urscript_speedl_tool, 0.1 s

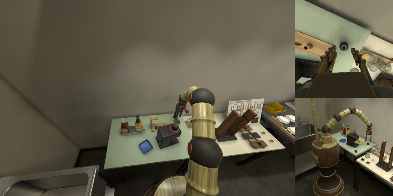R 323 888 674, 0 100 1, 86 0 51, 55. Base. Camera 1746, 0 68 74, 100 0 0

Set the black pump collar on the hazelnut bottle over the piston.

speedl(in_tool([0.010, 0.002, 0.117, 0.00, 0.00, 0.00]), a=5)
rq_move(149)
set_base([0.000, 0.000, 0.00])
